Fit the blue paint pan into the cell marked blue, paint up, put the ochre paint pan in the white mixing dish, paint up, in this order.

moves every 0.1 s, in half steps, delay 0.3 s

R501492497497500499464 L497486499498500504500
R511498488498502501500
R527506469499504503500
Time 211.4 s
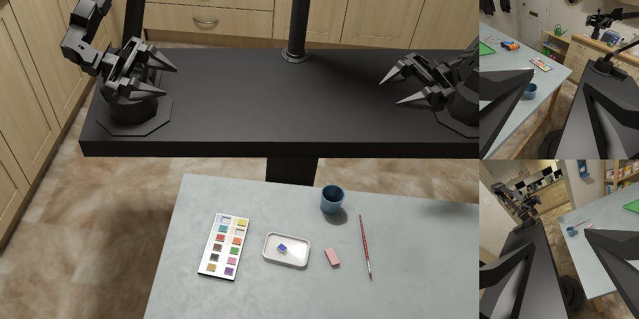C549 R468655436596522480479505402066 L585669441408522467466502594066

R550520449502506506500 L497488499
R570534428504508509500
R582544415505510514500
R589548410504512517500
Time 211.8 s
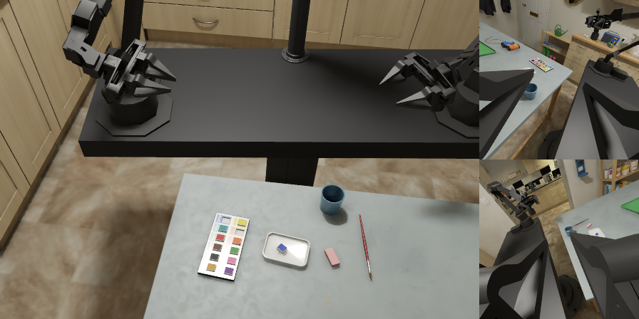C549 R471657432595524479477506403030 L585668441408522466466502594066

R591550409505514518500
R591548409505514518500
R590548408505516518500
R588552406505516518500
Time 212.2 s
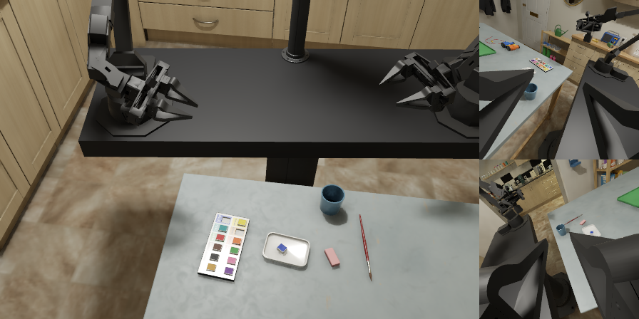C549 R484667420591534475471508405030 L585668441408522466466502594066

R589556403506516520500
R589558403506516520500
R590560405507516522500
R591560409507518524500
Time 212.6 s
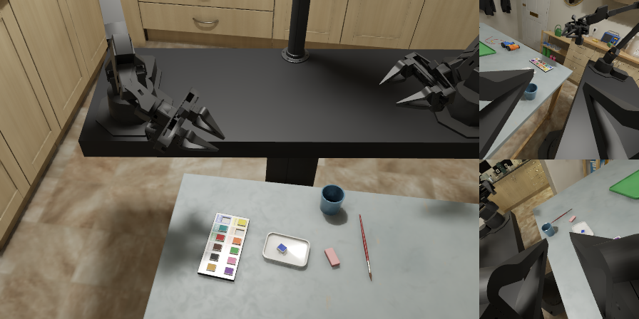C549 R497678406584546470462509408030 L585668441408522466466502594066

R590562412506518527500
R588566416506518530500
R581568423507518532500
R572566432508518533500
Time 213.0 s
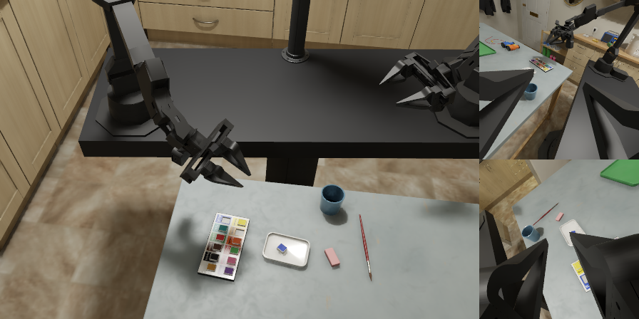C549 R508689394575558467453510412030 L585668441408522466466502594066

R560562442508518536500
R548558453506518537500
R532548466504514534500
R521534478502510528500
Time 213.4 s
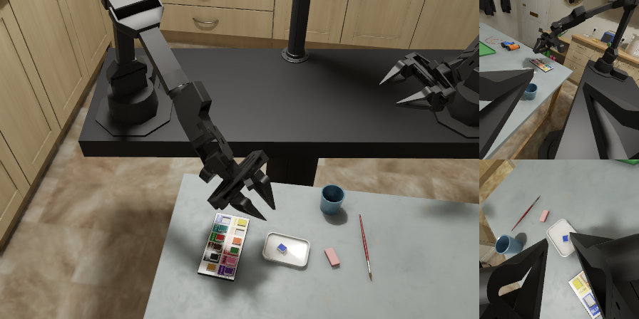C549 R520704382556575465439510422030 L585668441408522466466502594066

R512518485499506520500
R504510492498502511500
R505500497
hold
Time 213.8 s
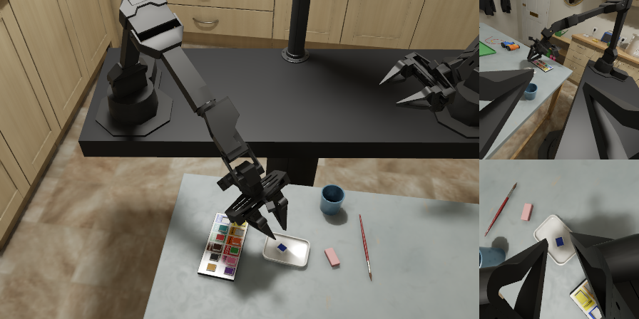C549 R523715379539585466431502427030 L585668441408522466466502594066

hold
hold
hold
hold
hold
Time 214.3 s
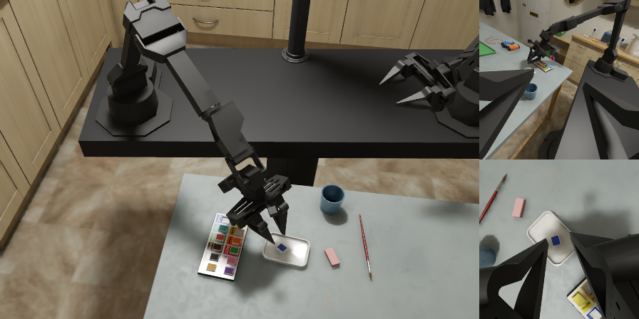C549 R523716379537587466432500427030 L585669441408522466466502594066

R515500504497496499500
R520514511498492501500
R527526511497490502500
R531528506495488503500
R529526500496490501500
R526518492494492499500
R523504487
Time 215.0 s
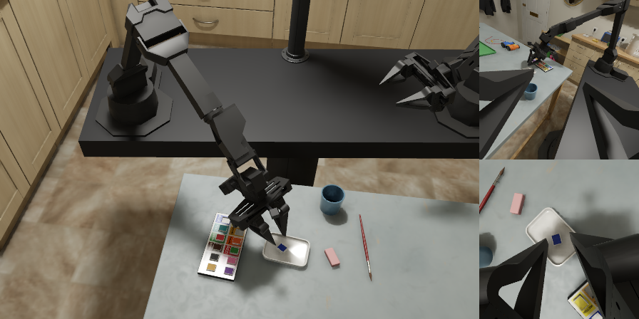C549 R524721380536587467434499425030 L585669441408522466466502594066

R520496487
hold
R518482490
hold
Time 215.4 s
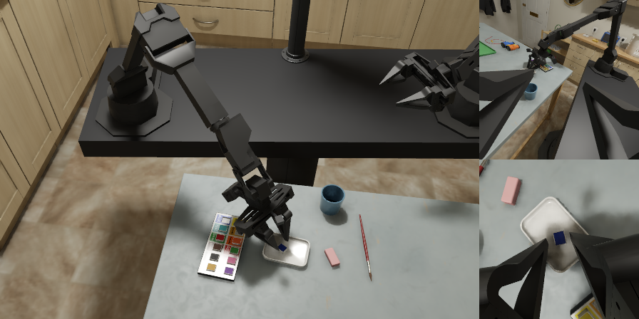C549 R525727381535588469436498423030 L585669441408522466466502594066

R516478492
R516478492
hold
R516478492494498495479
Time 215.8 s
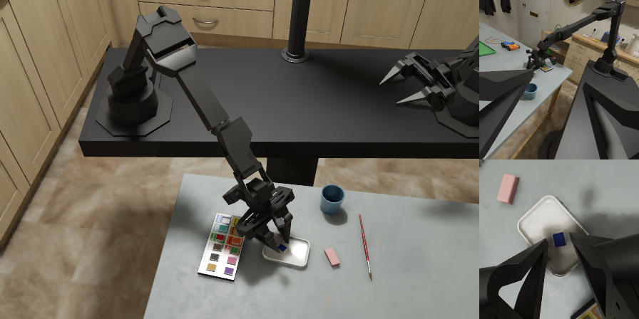C549 R526728380535588469436498423030 L585669441408522466466502594066

hold
hold
hold
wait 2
R516460492494500495500
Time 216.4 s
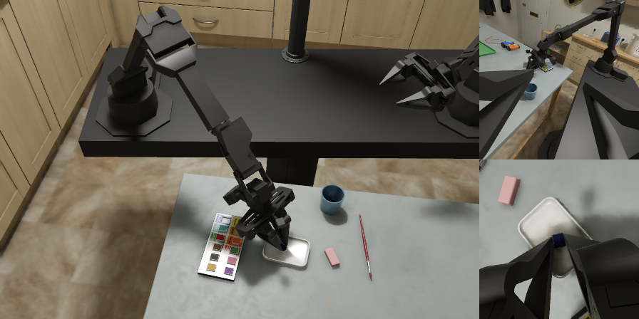C549 R526728380536588468436498423015 L585669441408522466466502594066

R518442488492500491500
R518430488
R515418487492498491500
R500406490496490493500
R480404499505480497500
R443408519512472499500
R408418539517468500500
R383434555520468501500
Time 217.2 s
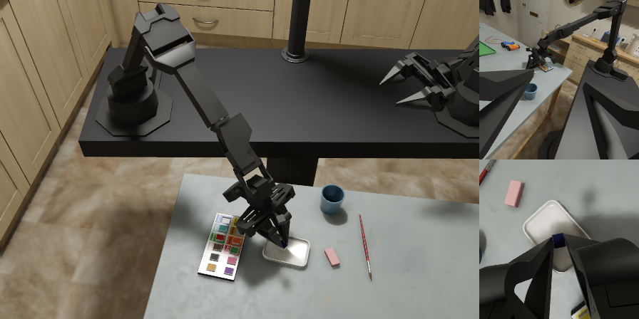C549 R526724381536588471439499421015 L585669441408522467466502594066

R375452565522468500500
R381466567522466500500
R390478563523466501500
R414496548521466503500
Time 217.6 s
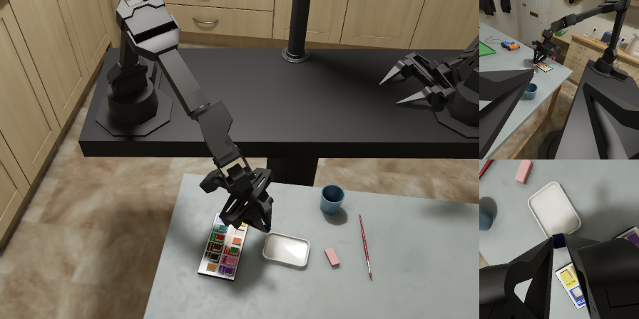C549 R512717389537592488456506411015 L585669441408522466466502594066

R443510529519470504500
R472514512
R493520500507490500500
R503510491
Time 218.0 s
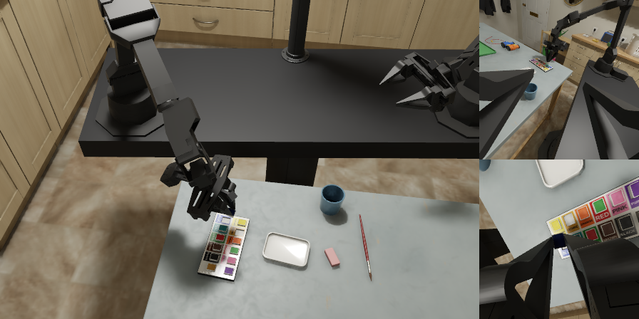C549 R496717398535593507472517406015 L585669441408522466466502594066

R507502486
R507494486495500496500
hold
hold
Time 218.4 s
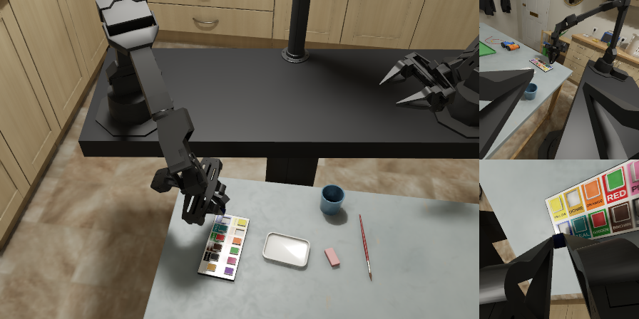C549 R492721401533593516480524405015 L585669441408522467466502594066

hold
hold
hold
hold
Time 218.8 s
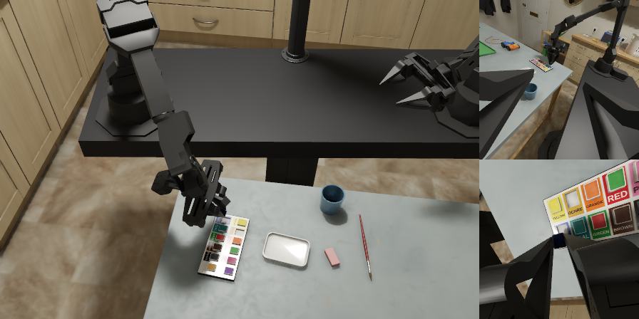C549 R493722400533593516480523405015 L585669441408522467466502594066

R509494492497498495500
R512500497497498492500
R512506497
R509506496497500492500
R510504493497500495500
R513500491497500495500
R515498490
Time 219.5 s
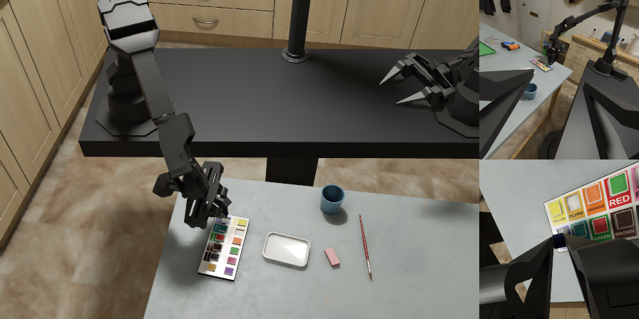C549 R494723400536592516481523405015 L585669441408522467466502594066

R518494490
R518490488
hold
R515488483
